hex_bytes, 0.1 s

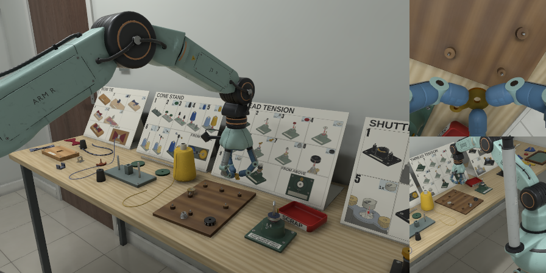R 83 362 822, -1 100 -1, 67 1 74, 19, tips 0 -18 133, 15 8 133, -14 8 133. Camera 459, -1 28 96, 100 2 0

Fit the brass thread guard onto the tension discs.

7A37BA7E87F97FB608F96800800800800800800800800800
